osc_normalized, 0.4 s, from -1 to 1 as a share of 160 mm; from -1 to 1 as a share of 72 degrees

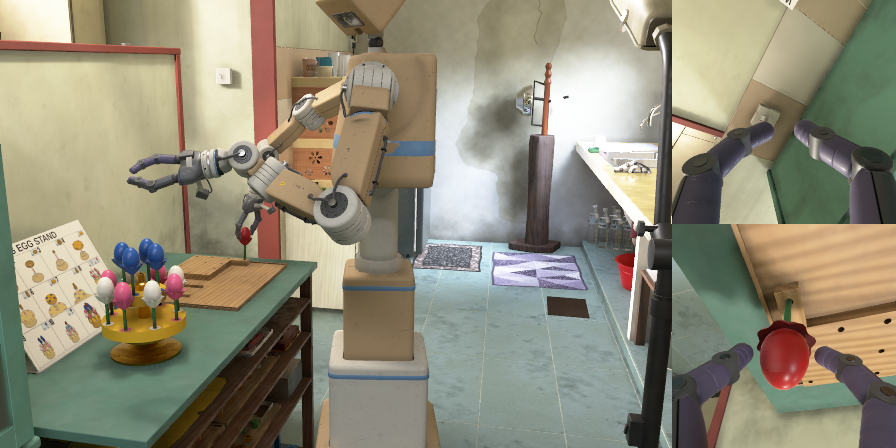R 459 -555 122, 30 -15 -94, 46 89 0, 49, tips 0 -33 146, 0 33 147. L 518 328 467, 99 4 -14, -10 85 -52, 16, tips 0 16 146, 0 -16 147. Base. Camera 19 1732 691, 5 -97 -23, -100 -5 -1

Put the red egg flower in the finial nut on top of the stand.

[-0.002, -0.002, -0.002, 0.000, 0.000, 0.000, 0.55, 0.000, 0.082, 0.000, 0.000, -0.083, 0.000, 0.000, 0.000, 0.000, 0.000, 0.000, 0.000, 0.75, 0.000, 0.000, 0.000, 0.000, 0.000, 0.000, 0.000, 0.000, 0.000]
